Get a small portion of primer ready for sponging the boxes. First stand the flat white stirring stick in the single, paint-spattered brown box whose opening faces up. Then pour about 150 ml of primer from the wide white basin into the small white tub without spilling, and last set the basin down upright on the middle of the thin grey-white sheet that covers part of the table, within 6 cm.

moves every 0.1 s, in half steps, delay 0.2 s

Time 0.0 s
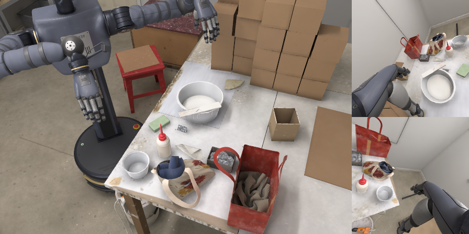C547 R420679432500600500538500407096t515488623i521606624m504606625r487607622l472604602e331638440 L517661519500600500462500593096t515512623i521394624m504394625r487393622l472396602e501668598

hold
Lm500502500
Li498500500m500519499r500511501l500502501
Li496500500m500544485r500542494l502524507
Li495500500m502556462r502564467l506554496
Lm502542456r503552448l507562468
Li498500500m502519468r502524454l504539454
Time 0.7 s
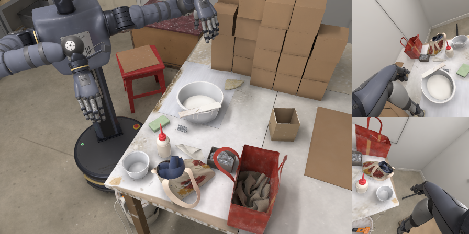C547 R420679432500600500538500407096t515488623i521606624m504606625r487607622l472604602e331638440 L517661519500600500462500593092t515512623i519394624m504415623r487408622l472402605e501668598

Lr501504475l502512462
R500500500 L500500500m500502493
Lt500499500i499501500m500500495r500500496
L498504496t500491501i499509501l500500498
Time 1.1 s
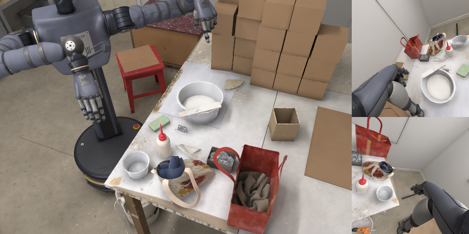C547 R420678432500600500538500407096t515488623i521606624m504606625r487607622l472604602e331638440 L517661519500600500462500593071t515512623i516395624m506456579r490460570l478461565e501668598

L495510491t500488501i500511501
L491520482501502497500t500486499i500515496
L488532473502502495500t500488494i500513490
L483546459502502495500t500487487i501515483e502510495
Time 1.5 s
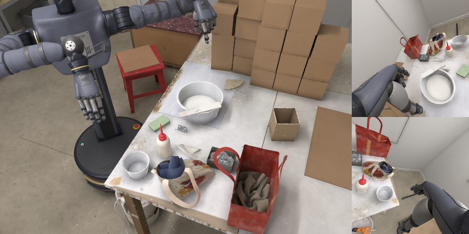C547 R420679432500600500538500407096t515488623i521606624m504606625r487607622l472604602e331638440 L517662518500600500462500593060t515505624i515403625m506456574r490460566l478461560e501668598

L477558449503502492500t501488484e504508486
L473566440502502490500t500495491i501504493
L471572436503504492500t500498496i500499500
L471576436503504492500t499494499i500505500m500500499r500500499l501500499
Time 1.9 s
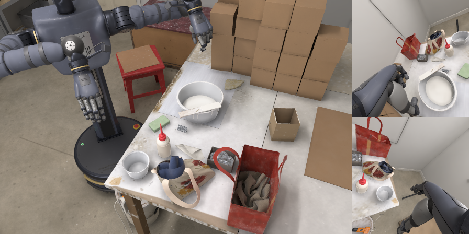C547 R420678432500600500538500407096t515488623i521606624m504606625r487607622l472604602e331638440 L513673508506600502464500593032t516486610i516422608m506456574r490460566l478461560e502670596

L473576435502504490500t500497497i500501499m501500500r500500501l501500500
L474578437502504490500t500494499i500506498m500500499r500500499l501500499
L474578437503502492500t501501498i500498499m500500501r500500501l500501500
L472578438503502492500l500501500
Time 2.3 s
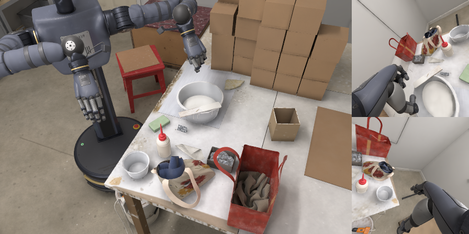C547 R420679432500600500538500407096t515488623i521606624m504606625r487607622l472604602e331638440 L507690494512599504467500594026t516482607i516425608m506456574r490460566l479461560e504666592

L472580438502504490500l500500501e514454436
L474578442502504490500t500501500l500499500e513440430
L477572444503502492500e508434417
L481564451501502493500e502440418
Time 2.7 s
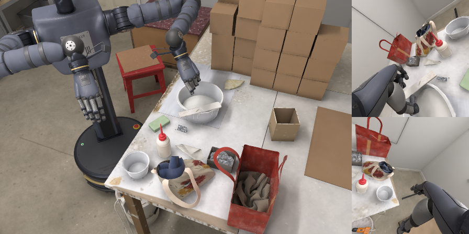C547 R420679432500600500538500407096t515488623i521606624m504606625r487607622l472604602e331638440 L501707481519598506469500595028t516483606i516423607m506456575r490460566l479461560e507658581

L484552461502502495500e498452427
L490536472500500496500e496470441
L491524482e496478462
L495514491
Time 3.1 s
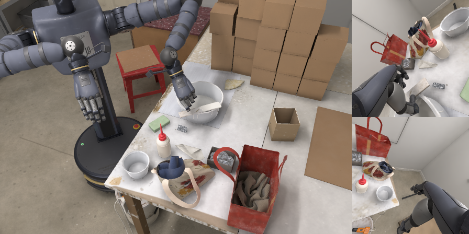C547 R420679432500600500538500407096t515488623i521606624m504606625r487607622l472604602e331638440 L498720471524597508470499595028t516483607i516423607m506456575r490460566l478461560e508645563

L498504496500502500500
hold
hold
hold
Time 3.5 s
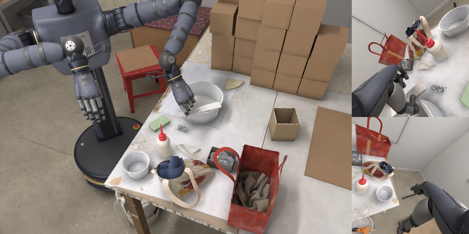C547 R420679432500600500538500407096t515488623i521606624m504606625r487607622l472604602e331638440 L497723470525597508471500596028t516483607i516423607m506456575r490460566l478461560e507642557

L500502500
L500508500
L500516500
L500522500500498500500e499498485
L501526502e496490480
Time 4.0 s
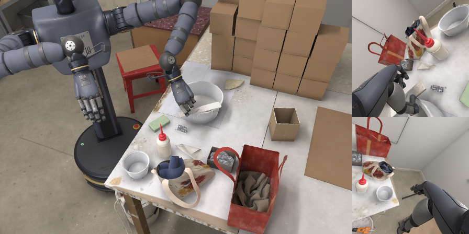C547 R420679432500600500538500407096t515488623i521606624m504606625r487607622l472604602e331638440 L497724470525597508471500596028t516483607i516423607m506456575r490460566l478461560e507643557

L500526500e497494481
L500526500e498500483
L500524500e498500483
L500516500e497494486
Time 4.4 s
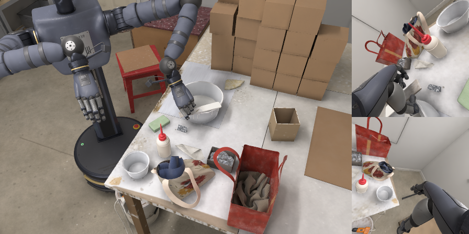C547 R420679432500600500538500407096t515488623i521606624m504606625r487607622l472604602e331638440 L497729470525597508470500595028t516483607i516423607m506456575r490460566l478461560e507642554

L500508500e497492490
Le497494495
hold
hold
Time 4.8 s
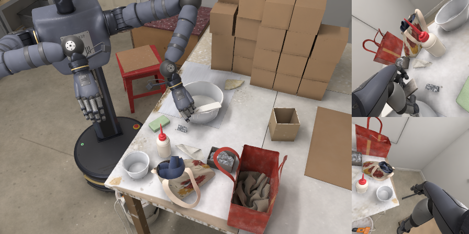C547 R420679432500600500538500407096t515488623i521606624m504606625r487607622l472604602e331638440 L497733470524597508470500595028t516483607i516423607m506456575r490460566l478461560e506641551

hold
Lt500495500i500505500
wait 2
Lt501498500i501505501
Lt501498500
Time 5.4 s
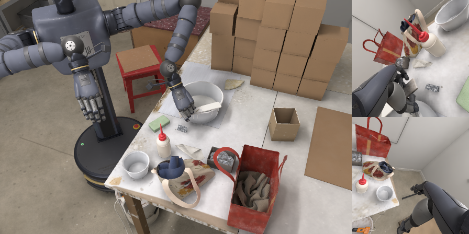C547 R420679432500600500538500407096t515488623i521606624m504606625r487607622l472604602e331638440 L497733470524597508470500595023t516480607i516426607m506456575r490460566l478461560e506640550

Li500505500
Lt500497500i500505500
Lt500497500i500505500
Lt500500499i501502499m500500499
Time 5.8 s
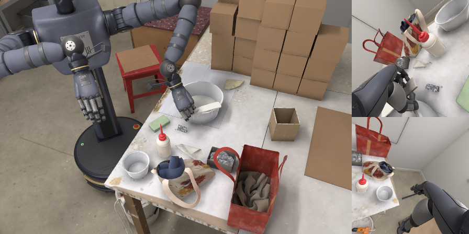C547 R420679432500600500538500407096t515488623i521606624m504606625r487607622l472604602e331638440 L497733470524597508470500595018t517477607i517431608m506456575r490460566l478461560e506640550

Lt500496498i501505497m500500497r500500498l501500498
Lt501492497i502508496r500500497
Lt500491497i501508496m500500497l501500497
Lt501491497i502510496m500500497r500500497
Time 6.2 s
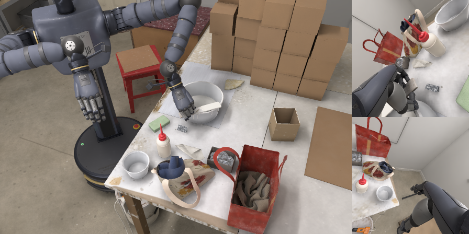C547 R420679432500600500538500407096t515488623i521606624m504606625r487607622l472604602e331638440 L497733470524597508470500595017t517477606i518434608m506456574r490460566l479461559e506640550

Li501510496m500500497r500500497l501500498
L500498500m500500497r500500497l500500498
L500494500m500500497r500500497l500500498
L500486500
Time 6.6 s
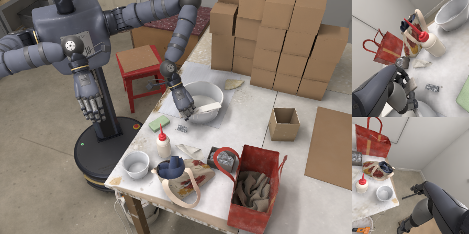C547 R420679432500600500538500407096t515488623i521606624m504606625r487607622l472604602e331638440 L497733470524597508470500595014t517474606i518434607m506456570r490460562l479460556e506640550

L498476501m500500497r500499497l500499498
L498466501
L500456500m500500497r500499498l500499498
L500456500
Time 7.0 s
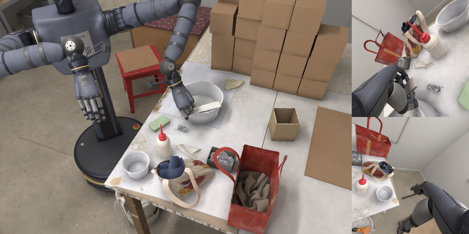C547 R420679432500600500538500407096t515488623i521606624m504606625r487607622l472604602e331638440 L497730470524597508470500595014t518474606i517433608m506456566r490460559l479460554e506639552

L500466500m500499498r500499498l500499498
L500480500
L500490500
Lr499498499
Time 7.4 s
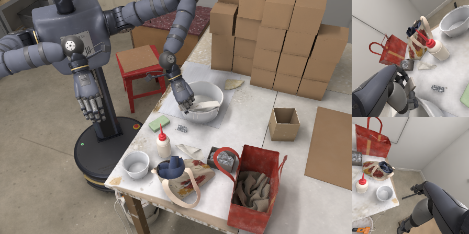C547 R420679432500600500538500407096t515488623i521606624m504606625r487607622l472604602e331638440 L497722470524597508470500595014t518474606i517433608m506456564r490459557l478459552e505635555

hold
hold
L500492500
L503482501
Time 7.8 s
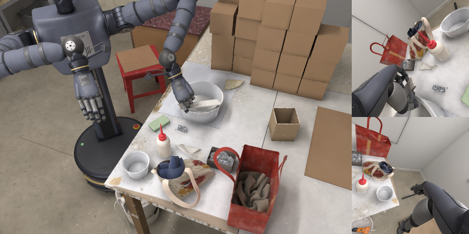C547 R420679432500600500538500407096t515488623i521606624m504606625r487607622l472604602e331638440 L497720470524597508470500595015t518474606i517433608m506455563r490458556l478458551e505635556

L506468503
L510458506497498499500
L517450507492494502500
L526446507488490504500
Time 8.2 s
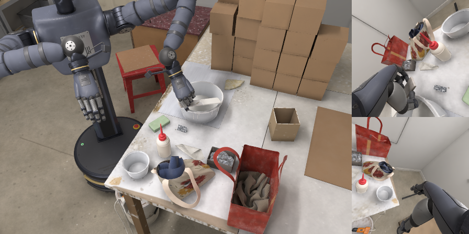C547 R420679432500600500538500407096t515488623i521606624m504606625r487607622l472604602e331638440 L498716470524597508470500595015t518474606i517433608m506455563r490457556l478458551e504634558

L535450511482484505500
L541460513476480506500
L543468513472478508500
L548472513472478508500
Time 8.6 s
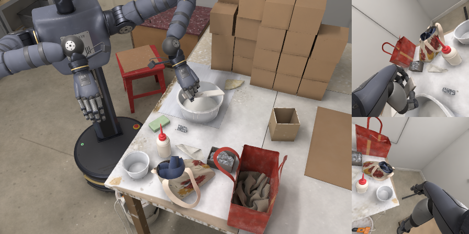C547 R420679432500600500538500407096t515488623i521606624m504606625r487607622l472604602e331638440 L503706471522598500463508593015t518474606i517433608m506455563r490457556l478458551e505636568

L548472513472476508500
L545474512471476509500
L545474512471476509500
L546474514472476508500
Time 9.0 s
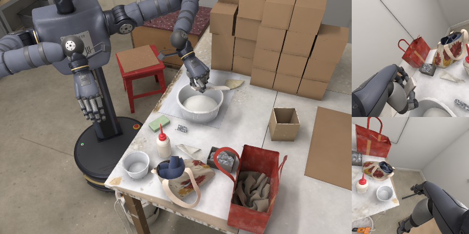C547 R420679432500600500538500407096t515488623i521606624m504606625r487607622l472604602e331638440 L513699473517597483447523582015t518474606i517433608m506455563r490457556l478458551e506650581

L546474514472476508500
L545474512471476509500
L545474512471476509500e488558515
L547474512471476509500
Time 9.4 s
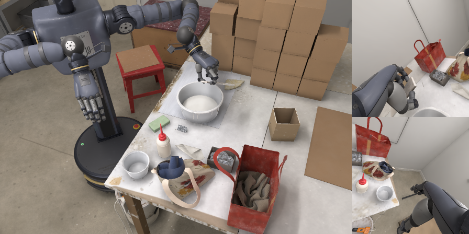C547 R420679432500600500538500407096t515488623i521606624m504606625r487607622l472604602e331638440 L522694475515593467434534567015t518474606i517433608m506455563r490457556l478458551e505669589

L550478510472476508500
L553480506472476508500
L559486501471478509500t499492497
L564490498472478510500
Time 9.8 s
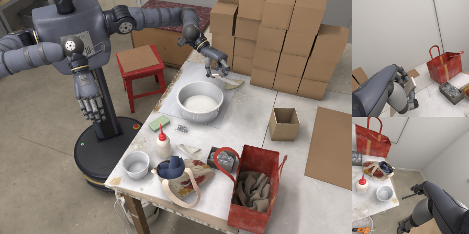C547 R420679432500600500538500407096t515488623i521606624m504606625r487607622l472604602e331638440 L532688477516585450421541545015t518474606i517433608m506455563r490457556l478458551e503680591

L571492492472476510500e505500488
L573494489472476510500e509488484
L575496488472476510500e509492479
L578496489470476511500e507508471
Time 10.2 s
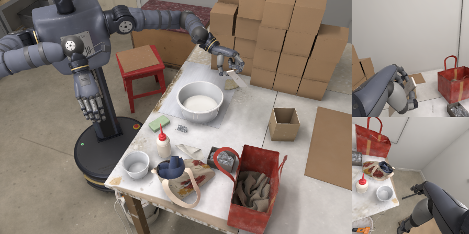C547 R420679432500600500538500407096t515488623i521606624m504606625r487607622l472604602e331638440 L545685477520574436412542522015t517474606i517433608m506455563r490457556l478458551e503683589

L578496489469476510500
L575496488472478510500
L574498486472478510500
L574496486472476510500
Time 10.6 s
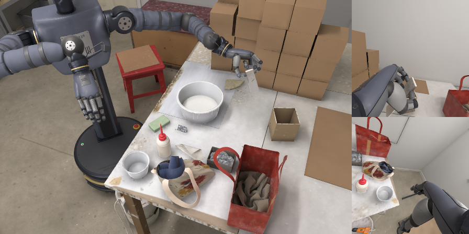C547 R420678432500600500538500407096t515488623i521606624m504606625r487607622l472604602e331638440 L565683473528559424407535493015t517474606i517433608m506455563r490457556l478458551e504685583

L574498486472476510500
L574496486472476510500
L572498487472476510500e495520421
L569498489472478510500
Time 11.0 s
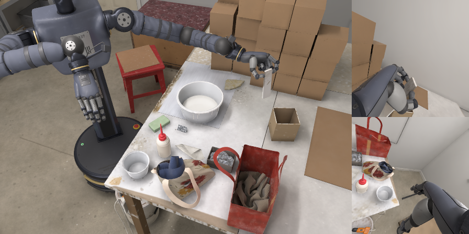C547 R420679432500600500538500407096t515488623i521606624m504606625r487607622l472604602e331638440 L580682470535547419407525474015t517474606i517433608m506455563r490457556l478458551e503695568

L559498492477482508500
L545498492483484507500
L531498495488488504500
L516498496492494502500
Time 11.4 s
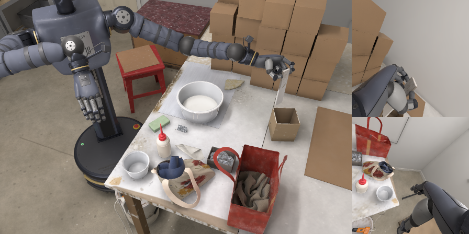C547 R420679432500600500538500407096t515488623i521606624m504606625r487607622l472604602e331638440 L595681467545533417411510456015t517474606i517433608m506455563r490457556l478458551e502698552

L507500501
L503500501498498501500
hold
hold
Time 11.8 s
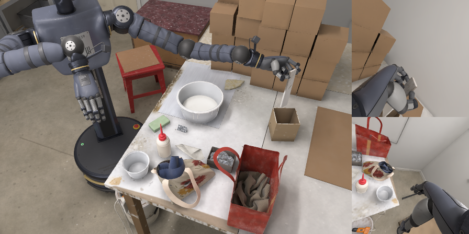C547 R420679432500600500538500407096t515488623i521606624m504606625r487607622l472604602e331638440 L601681466550528418414504449015t517474606i517433608m506455563r490457556l478458551e502697545

L498502501496498497500
L496506502493496495500
L496512500486492491500
L494520497481488490500
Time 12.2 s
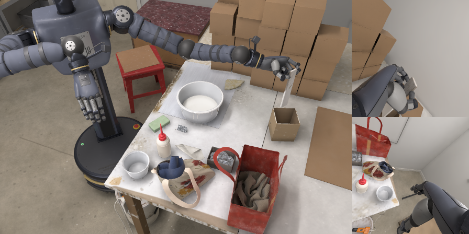C547 R420679432500600500538500407096t515488623i521606624m504606625r487607622l472604602e331638440 L602681466551526418415504448015t517474606i517433608m506455563r490457556l478458551e501698545

L494536497479490491500
L495550498482492491500
L496564500488494495500e473534487
L498576501494496497500e477530490
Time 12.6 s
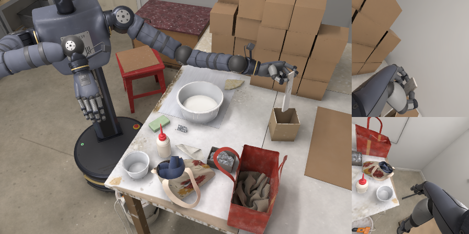C547 R420679432500600500538500407096t515488623i521606624m504606625r487607622l472604602e331638440 L601685466557512419418502442015t517474606i517433608m506455563r490457556l478458551e497705542

L499580503495496496500e473530483
L498578501496496497500e466530470
L496568502497498499500e471524475
L495556503e476518481
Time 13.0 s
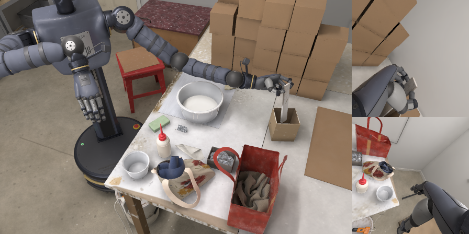C547 R420679432500600500538500407096t515488623i521606624m504606625r487607622l472604602e331638440 L601700466561505421420501439015t517474606i517433608m506455563r490457556l478458551e491712539

L494538505e482512487
L496526505e486510491
L498516505
L499510503
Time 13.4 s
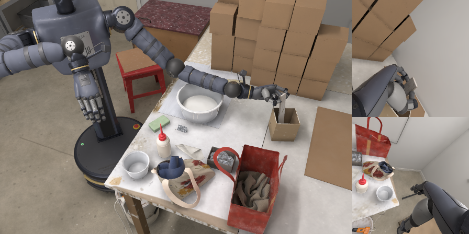C547 R420678432500600500538500407096t515488623i521606624m504606625r487607622l472604602e331638440 L600713467561504421421501439015t517474606i517433608m506455563r490457556l478458551e486716534

hold
L500506500
hold
hold
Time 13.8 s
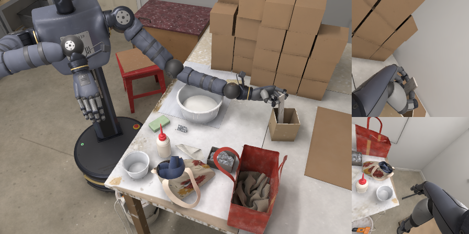C547 R420678432500600500538500407096t515488623i521606624m504606625r487607622l472604602e331638440 L599714467561503421421501439015t517474606i517433608m506455563r490457556l478458551e485717534

L502502499
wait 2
L500502500
Lt500493498i502509497
Lt500497499i501504499
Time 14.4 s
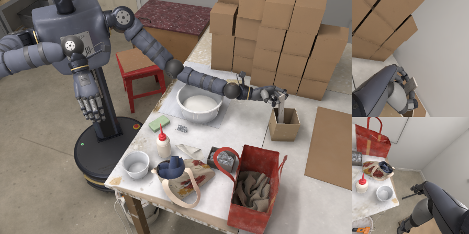C547 R420679432500600500538500407096t515488623i521606624m504606625r487607622l472604602e331638440 L599714467561504421421501439015t517474606i517433608m506455563r490457556l478458551e485717534

Lt500501500i500499500
Lt499502500i499498500
Lt499504500i499498500
Lt499504500i499497500
Lt499510502i499490500m500501504r500502504l500501503
